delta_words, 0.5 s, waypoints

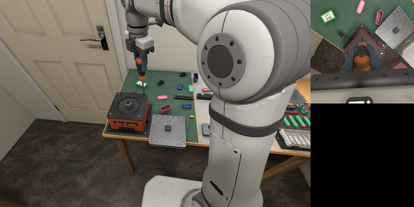R -55 313 485, 1 100 1, 64 0 -77, 31. Base. Head 8 48. Camera 580, 0 74 67, 100 0 0

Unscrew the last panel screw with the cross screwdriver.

R up 6 away 1 cw 42 tipleft 1 close 9 B500500500
